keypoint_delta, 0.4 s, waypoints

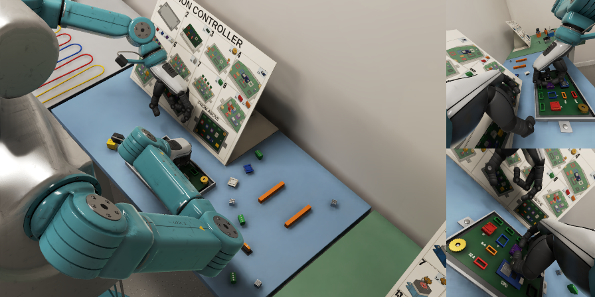R -104 1094 812, -3 100 3, 74 0 67, 4, tips 19 33 107, 19 58 108, 7 46 63. L -120 1036 934, -9 91 -40, -92 8 39, 40, tips 15 -8 118, 15 -83 117, 6 -43 74. Base. Camera 1917, 1 78 63, 100 -1 0

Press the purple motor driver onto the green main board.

R499513498503500503496500496t499504497i501492496m500500500 L500500500511499495489501505t501490490i501507490m500500500
